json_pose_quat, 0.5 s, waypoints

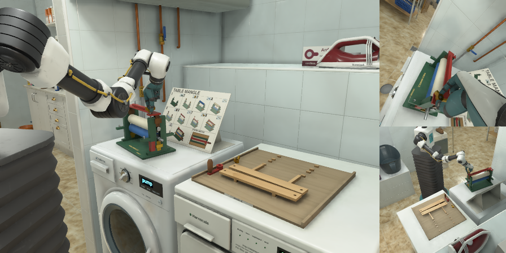R 655 -202 1073, 0 0 -100, 77 64 0, 6, tips 16 32 124, 16 60 125, 7 45 63, -10 43 56, -22 42 51. Base. Camera -469 -641 1306, 94 22 -26, 22 -97 -2
{"arm": {"position": [0.655, -0.202, 1.073], "rotation": [0.003, 0.423, 0.906, 0.000], "gripper": 0.006, "thumb": [0.016, 0.032, 0.124], "index": [0.016, 0.060, 0.125], "middle": [0.007, 0.045, 0.063], "ring": [-0.010, 0.043, 0.056], "little": [-0.022, 0.042, 0.051]}, "base": [0.000, 0.000, 0.000]}

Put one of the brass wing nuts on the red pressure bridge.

{"arm": {"position": [0.656, -0.202, 1.072], "gripper": 0.020, "thumb": [0.015, 0.020, 0.124], "index": [0.015, 0.073, 0.125], "middle": [0.007, 0.045, 0.065], "ring": [-0.010, 0.042, 0.058], "little": [-0.022, 0.041, 0.052]}, "base": [-0.001, 0.000, -0.001]}
